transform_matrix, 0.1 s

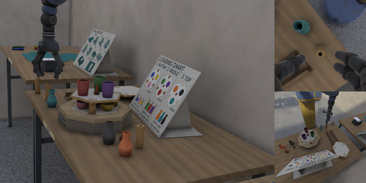R 501 130 140, -1 0 -100, -73 69 0, 64, tips 0 -44 176, 15 43 178, -15 43 178. Base. Camera 152 -1544 507, 44 86 -25, 90 -43 7
matrix: -0.686 -0.727 -0.007 0.501 -0.727 0.686 -0.002 0.130 0.006 0.003 -1.000 0.140; gripper: 0.064; thumb: 0.000 -0.044 0.176; index: 0.015 0.043 0.178; middle: -0.015 0.043 0.178
base: 0.000 0.000 0.000

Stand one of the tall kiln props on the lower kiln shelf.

matrix: -0.686 -0.728 -0.004 0.501 -0.728 0.686 0.004 0.131 0.000 0.005 -1.000 0.128; gripper: 0.065; thumb: 0.000 -0.045 0.176
